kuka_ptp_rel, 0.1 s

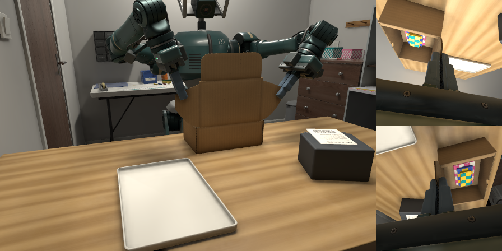R joints 95 32 -75 49 -79 99 -70, 606 -243 171, 1 34 -94, -100 -1 -1, 2. L joints 97 24 -92 60 -53 70 -57, 600 49 152, 3 -63 -78, 100 4 1, 2. Torso joints 304. Base. Camera 1252 -401 288, -92 25 -29, 26 96 -2

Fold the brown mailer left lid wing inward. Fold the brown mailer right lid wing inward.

R: PTP_REL {A1 -0.42, A2 1.71, A3 0.29, A4 3.02, A5 0.13, A6 -1.35, A7 4.54}
R: GRIP(0.0)
L: PTP_REL {A1 0.82, A2 1.56, A3 -1.09, A4 3.82, A5 -1.39, A6 -3.07, A7 5.62}
L: GRIP(0.4)
